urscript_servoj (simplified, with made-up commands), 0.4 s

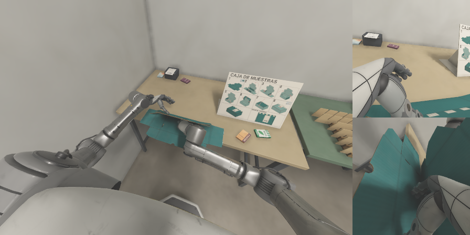R joints 38 15 -72 100 1 -64 20, 556 109 796, 43 -16 -89, 45 89 6, 101, tips 9 -8 133, 24 110 135, 6 109 136, -11 109 131. L joints 15 37 -11 105 58 -55 41, 652 258 873, 5 -71 -70, -100 -7 0, 91, tips 11 -6 135, 25 -112 135, 7 -113 135, -11 -113 131. Torso joints 743. Base. Camera 125 27 1438, 61 22 -76, 33 -94 0
right: servoj([0.6646, 0.2615, -1.2588, 1.7502, 0.0217, -1.1254, 0.3481])
right: rq_move(7)
right: set_thumb([0.009, -0.008, 0.133])
right: set_index([0.024, 0.110, 0.135])
right: set_middle([0.006, 0.109, 0.136])
right: set_ring([-0.011, 0.109, 0.131])
left: servoj([0.2624, 0.6487, -0.2002, 1.8281, 1.0076, -0.9570, 0.7093])
left: rq_move(32)
left: set_thumb([0.011, -0.006, 0.135])
left: set_index([0.025, -0.112, 0.135])
left: set_middle([0.007, -0.113, 0.135])
left: set_ring([-0.011, -0.113, 0.131])
set_torso([0.743])
set_base([0.000, 0.000, 0.0000])

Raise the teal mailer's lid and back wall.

right: servoj([0.6599, 0.2572, -1.2610, 1.7350, 0.0048, -1.1217, 0.3547])
right: rq_move(44)
right: set_thumb([0.009, -0.005, 0.134])
right: set_index([0.026, 0.106, 0.135])
right: set_middle([0.006, 0.109, 0.135])
left: servoj([0.2511, 0.6437, -0.2044, 1.8262, 1.0051, -0.9485, 0.6983])
left: rq_move(3)
left: set_thumb([0.009, 0.006, 0.133])
left: set_index([0.025, -0.113, 0.135])
set_torso([0.742])
